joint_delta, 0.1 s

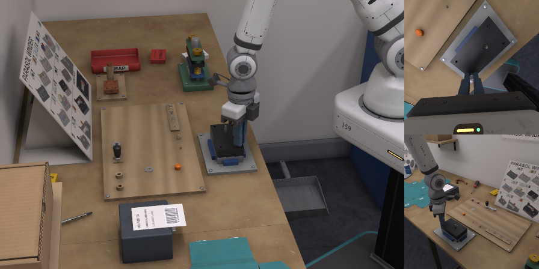R joints 35 33 132 0 15 -144, 371 -218 66, -1 0 -100, -94 -33 1, 8. Torso joints 525. Base. Camera 1316 889 1020, -50 -67 -54, -80 60 0

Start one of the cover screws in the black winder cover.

R500507499500493500499 B500500500
